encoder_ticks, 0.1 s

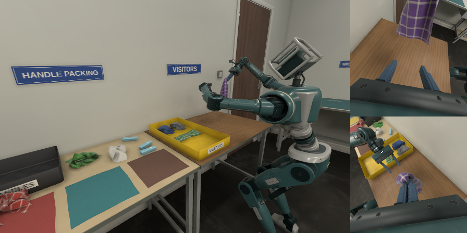R joints 103 28 -58 73 -79 89 -13, 551 -74 1170, 28 61 -74, 91 -42 0, 3. L joints 96 45 -85 84 -51 67 -48, 535 108 996, 6 -74 -67, -99 -11 3, 60. Torso joints 286. Base. Camera -278 1157 1287, 75 -58 -30, -62 -79 -2
3214,2368,1391,2878,1154,3056,1901,3,3137,2559,1081,3003,1462,2806,1502,60,286,0,0,2048

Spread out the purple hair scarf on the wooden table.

3214,2368,1392,2878,1154,3056,1901,5,3099,2533,1123,2954,1517,2823,1407,62,286,0,0,2048
